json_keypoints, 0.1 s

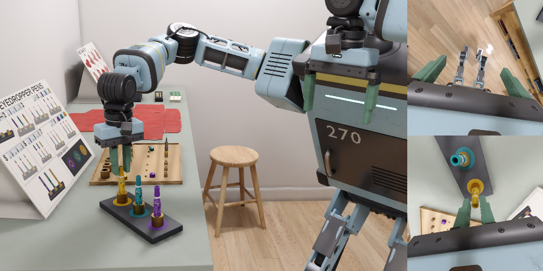R 550 -418 112, -1 -1 -100, 99 -15 -1, 19. L 363 41 326, 0 0 -100, 0 -100 0, 110. Base. Camera 1083 393 526, -68 -66 -32, -71 71 2
{"right": {"points": [551.6, -416.8, 231.6, 531.0, -414.8, 111.8, 569.9, -420.7, 111.5]}, "left": {"points": [363.2, 41.4, 446.1, 363.3, -23.7, 326.1, 363.2, 106.3, 326.1]}, "base": [0.0, 0.0, 0.000]}

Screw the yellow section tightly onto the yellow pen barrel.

{"right": {"points": [552.0, -415.8, 231.6, 532.1, -421.4, 111.8, 570.4, -412.7, 111.5]}, "left": {"points": [363.4, 41.5, 446.0, 363.4, -23.5, 326.0, 363.4, 106.5, 326.0]}}
